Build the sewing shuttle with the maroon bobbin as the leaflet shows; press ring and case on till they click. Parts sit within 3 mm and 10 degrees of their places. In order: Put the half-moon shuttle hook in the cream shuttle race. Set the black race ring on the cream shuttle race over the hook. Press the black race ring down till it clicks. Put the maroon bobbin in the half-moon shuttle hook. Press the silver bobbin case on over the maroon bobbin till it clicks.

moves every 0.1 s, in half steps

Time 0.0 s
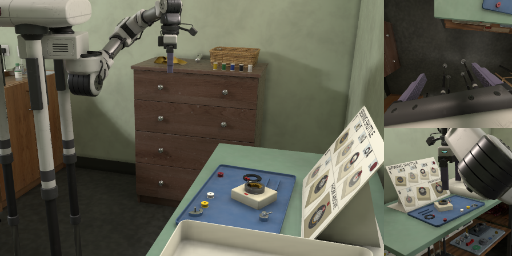C519 R482572635500600500503500400110e432542706

hold
B501498500
B503493500
B507486500
B511479500
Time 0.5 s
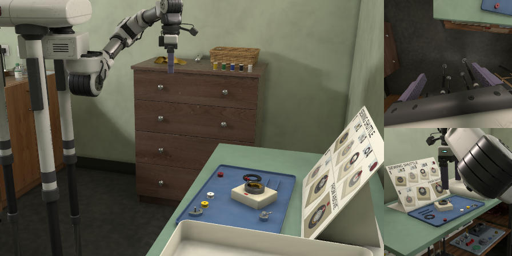C519 R482572633500600500503500400110e434542703

B514472500
B517466500
B519462500
B520459500
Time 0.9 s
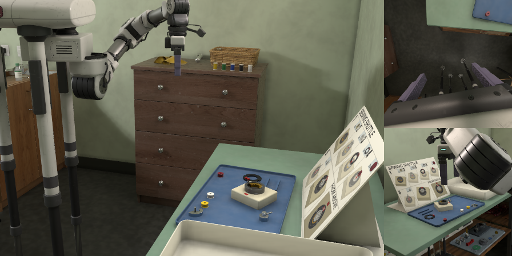C519 R490572620500600500503500400110e441542691

B521458500
B522457500
B521458500
B520460500
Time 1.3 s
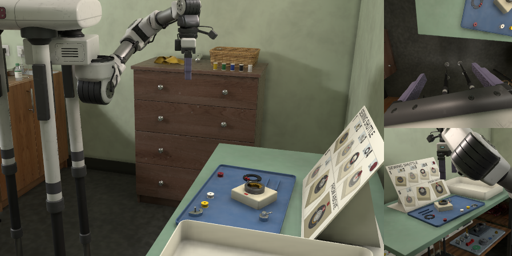C519 R498572605500600500503500400110e450542674

B518463500
B516468500
B513473500
B510480500
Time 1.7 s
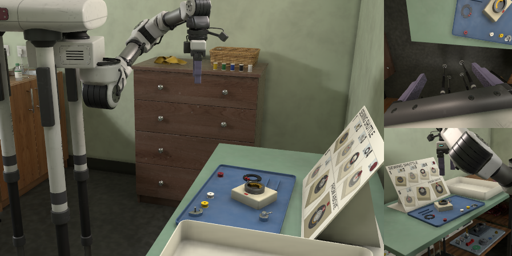C519 R507572589500600500503500400110e457542661

B507487500
B503494500
hold
hold
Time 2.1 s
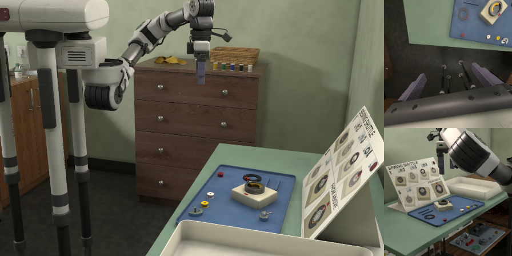C519 R508572586500600500503500400110e459542657

hold
hold
R502502488500500500460
R506504472500500500460
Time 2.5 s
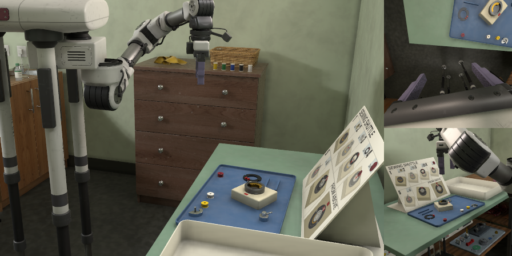C519 R508572586500600500503500400110e459541657

R509510444500496500460
R511516421500488500500e565490461
R506524398500474500460e590502449
R503530384500462500460e602510438
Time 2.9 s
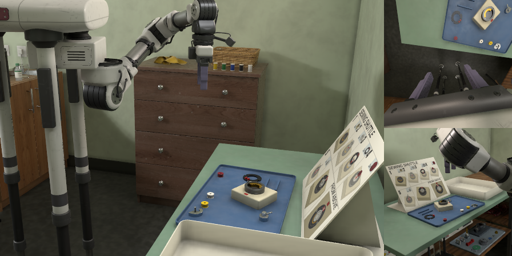C519 R510575573500600500508500400076e472539650

R491540380500454500460e607524430
R484546382498452499460e602530426
R485554387498452499460e589522421
R491558389498452499465e582522412
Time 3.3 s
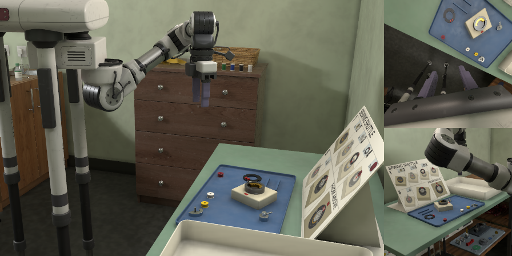C519 R508584547500600500543500410044e492543634

R494562390500452500500e577526408
R496566391498452499500e572534404
R499570394499452497500e562532403
R499574396498452499500e556542401
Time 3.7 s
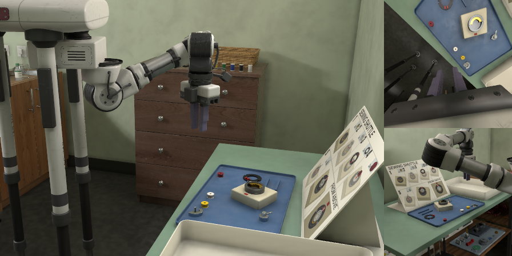C519 R507598525500600500570500429024e507549615

R498576397500452500500e545534403
R499580402498454499500
R498584415499456497500
R499586432498462499500
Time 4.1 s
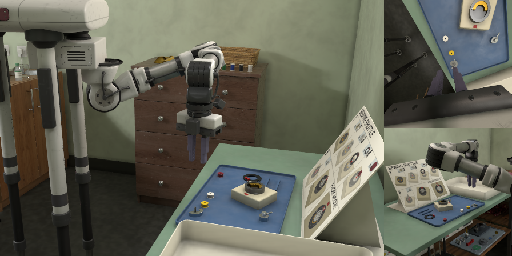C519 R506614505500600501589500455024e514555595

R501580454498474499500
R503568473498484499500
R501548490
R501530498
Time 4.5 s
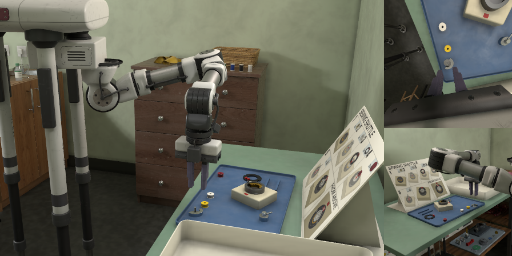C519 R506628498500600501595500468024e517560588

R502514501
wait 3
R500500500
hold
hold
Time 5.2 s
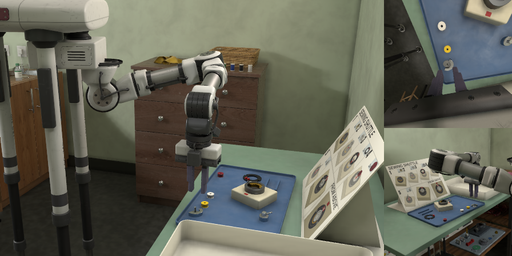C519 R506630498500600500595500468024e517561588

R500508500
R498516499
R494528498
R493536495
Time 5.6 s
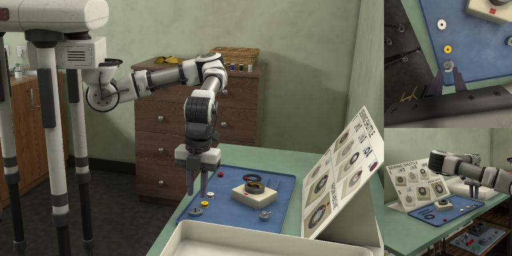C519 R506633498500600500595500467024e517562588

R495540496498500499500
R497538497
R496532499
R496526499
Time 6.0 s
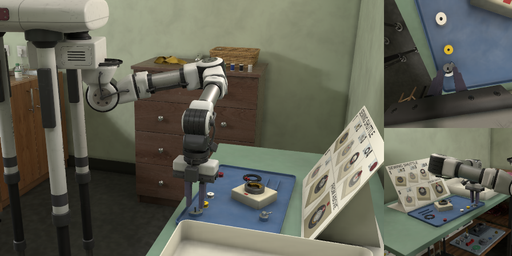C519 R505641498500600500595500468024e518566586

R500516500
R500510500
hold
hold
